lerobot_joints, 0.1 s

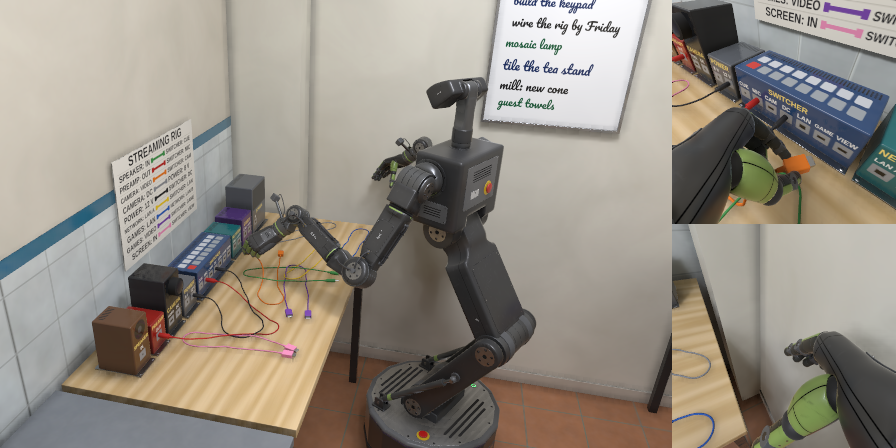R joints 19 17 4 127 29 -100 41, 469 -214 980, 13 46 -88, 95 -30 -2, 96, tips 15 -12 123, 21 106 124, 4 106 125, -13 107 122, -28 104 102. L joints 9 33 4 104 -2 -78 98, 517 471 890, 60 -7 -80, -10 -99 0, 6, tips 17 -32 125, 15 -62 126, 7 -45 63, -10 -43 56, -22 -42 51. Torso joints 441. Base. Camera -856 1654 1826, 58 -70 -42, -75 -66 4
{"right_j1.pos": 18.8, "right_j2.pos": 17.5, "right_j3.pos": 4.3, "right_j4.pos": 126.6, "right_j5.pos": 29.0, "right_j6.pos": -99.9, "right_j7.pos": 40.9, "right_grip.pos": 100, "right_thumb_x.pos": 15.0, "right_thumb_y.pos": -12.1, "right_thumb_z.pos": 123.1, "right_index_x.pos": 21.1, "right_index_y.pos": 105.7, "right_index_z.pos": 124.2, "right_middle_x.pos": 4.0, "right_middle_y.pos": 106.4, "right_middle_z.pos": 125.3, "right_ring_x.pos": -12.5, "right_ring_y.pos": 106.7, "right_ring_z.pos": 121.6, "right_little_x.pos": -28.1, "right_little_y.pos": 104.4, "right_little_z.pos": 102.2, "left_j1.pos": 8.6, "left_j2.pos": 33.0, "left_j3.pos": 3.9, "left_j4.pos": 104.4, "left_j5.pos": -2.3, "left_j6.pos": -77.7, "left_j7.pos": 98.2, "left_grip.pos": 7, "left_thumb_x.pos": 16.9, "left_thumb_y.pos": -31.7, "left_thumb_z.pos": 124.7, "left_index_x.pos": 15.3, "left_index_y.pos": -61.7, "left_index_z.pos": 125.8, "left_middle_x.pos": 6.7, "left_middle_y.pos": -44.7, "left_middle_z.pos": 62.6, "left_ring_x.pos": -10.4, "left_ring_y.pos": -43.0, "left_ring_z.pos": 55.8, "left_little_x.pos": -22.1, "left_little_y.pos": -42.0, "left_little_z.pos": 51.1, "t1.pos": 440.6, "forward.pos": 0.0, "left.pos": 0.0, "turn_left.pos": 0.0}

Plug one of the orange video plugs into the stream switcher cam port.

{"right_j1.pos": 18.7, "right_j2.pos": 17.5, "right_j3.pos": 4.3, "right_j4.pos": 126.6, "right_j5.pos": 28.9, "right_j6.pos": -99.8, "right_j7.pos": 40.9, "right_grip.pos": 100, "right_thumb_x.pos": 14.9, "right_thumb_y.pos": -12.0, "right_thumb_z.pos": 123.1, "right_index_x.pos": 21.1, "right_index_y.pos": 105.6, "right_index_z.pos": 124.3, "right_middle_x.pos": 3.9, "right_middle_y.pos": 106.3, "right_middle_z.pos": 125.3, "right_ring_x.pos": -12.6, "right_ring_y.pos": 106.7, "right_ring_z.pos": 121.6, "right_little_x.pos": -28.2, "right_little_y.pos": 104.3, "right_little_z.pos": 102.2, "left_j1.pos": 9.7, "left_j2.pos": 32.0, "left_j3.pos": 4.9, "left_j4.pos": 102.5, "left_j5.pos": -7.7, "left_j6.pos": -82.4, "left_j7.pos": 103.1, "left_grip.pos": 0, "left_thumb_x.pos": 17.9, "left_thumb_y.pos": -54.7, "left_thumb_z.pos": 116.7, "left_index_x.pos": 19.3, "left_index_y.pos": -39.7, "left_index_z.pos": 117.8, "left_middle_x.pos": 6.6, "left_middle_y.pos": -44.7, "left_middle_z.pos": 62.6, "left_ring_x.pos": -10.6, "left_ring_y.pos": -43.3, "left_ring_z.pos": 55.5, "left_little_x.pos": -21.7, "left_little_y.pos": -42.0, "left_little_z.pos": 51.2, "t1.pos": 441.0, "forward.pos": 0.0, "left.pos": 0.0, "turn_left.pos": 0.0}
